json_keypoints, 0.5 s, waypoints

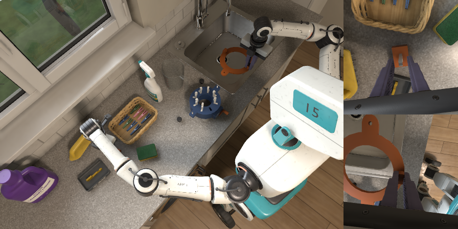R 433 -236 183, 0 0 -100, -98 -18 0, 11. L 546 529 91, 0 0 -100, -86 -51 0, 29. Base. Camera 39 439 1211, 37 -20 -91, -60 -79 -8
{"right": {"points": [432.7, -235.8, 302.8, 447.9, -233.3, 182.8, 417.2, -238.9, 182.8]}, "left": {"points": [546.0, 528.8, 210.6, 524.3, 516.4, 90.6, 566.8, 541.7, 90.5]}, "base": [0.0, 0.0, 0.000]}

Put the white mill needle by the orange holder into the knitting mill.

{"right": {"points": [432.4, -235.8, 303.2, 442.6, -234.2, 183.3, 422.5, -237.8, 183.2]}, "left": {"points": [544.8, 529.2, 195.9, 535.9, 524.2, 75.9, 553.5, 534.7, 75.9]}, "base": [0.1, 0.0, 0.000]}
